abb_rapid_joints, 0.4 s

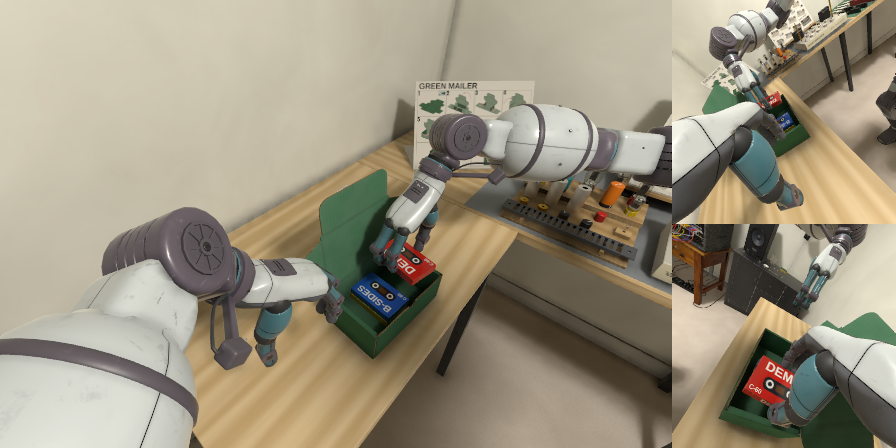R joints 66 53 -54 109 88 -66 -36, 617 -165 130, 1 1 -100, 19 98 1, 65, tips 22 13 153, 30 99 154, 5 99 155. L joints 86 51 -73 105 103 -66 -49, 622 121 174, 1 -1 -100, 10 100 -1, 90, tips 22 -2 153, 30 -113 155, 6 -113 154. Torso joints 512. Base. Camera 398 292 615, 51 -57 -64, -74 -67 0
T_ROB_R: MoveAbsJ [65.5,53.4,-53.5,109.1,88.1,-66.1,-36.4], vmax, fine, tool0;
T_ROB_R: g_MoveTo 65.0;
T_ROB_R: Set_thumb [21.7,13.4,153.4];
T_ROB_R: Set_index [30.0,98.6,154.5];
T_ROB_R: Set_middle [5.3,98.9,154.5];
T_ROB_L: MoveAbsJ [85.8,50.9,-73.4,105.1,103.1,-65.9,-49.1], vmax, fine, tool0;
T_ROB_L: g_MoveTo 89.9;
T_ROB_L: Set_thumb [21.9,-2.4,153.4];
T_ROB_L: Set_index [30.2,-112.9,154.5];
T_ROB_L: Set_middle [5.9,-112.6,154.4];
Set_torso [512.1];
Set_base [0.0,0.0,0.0];

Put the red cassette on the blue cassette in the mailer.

T_ROB_R: MoveAbsJ [67.0,47.0,-55.5,105.9,87.2,-68.5,-39.7], vmax, fine, tool0;
T_ROB_R: g_MoveTo 50.0;
T_ROB_R: Set_thumb [22.5,28.6,152.3];
T_ROB_R: Set_index [29.9,89.3,153.7];
T_ROB_R: Set_middle [5.4,92.7,153.5];
T_ROB_L: MoveAbsJ [85.9,51.0,-73.3,105.3,103.1,-65.8,-49.0], vmax, fine, tool0;
T_ROB_L: g_MoveTo 89.8;
T_ROB_L: Set_thumb [21.9,-3.0,153.4];
T_ROB_L: Set_index [30.2,-112.6,154.5];
T_ROB_L: Set_middle [5.9,-112.2,154.4];
Set_base [-0.1,0.0,0.0];
